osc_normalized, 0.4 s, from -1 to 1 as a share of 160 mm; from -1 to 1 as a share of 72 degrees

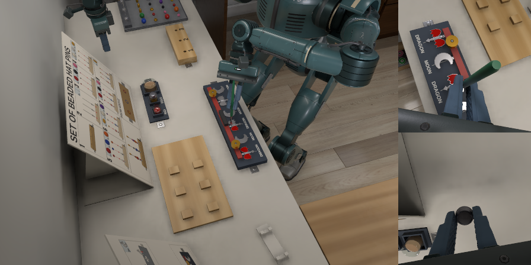R 564 -390 119, 1 0 -100, -41 -91 0, 24. L 472 101 102, 52 26 -82, 45 -89 0, 7. Base. Camera 1025 535 843, -43 -45 -78, -70 72 -3

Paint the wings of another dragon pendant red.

[0.000, 0.000, 0.000, 0.000, 0.000, 0.000, 0.68, 0.012, -0.005, 0.000, 0.000, 0.000, 0.000, 0.99, 0.000, 0.000, 0.000]
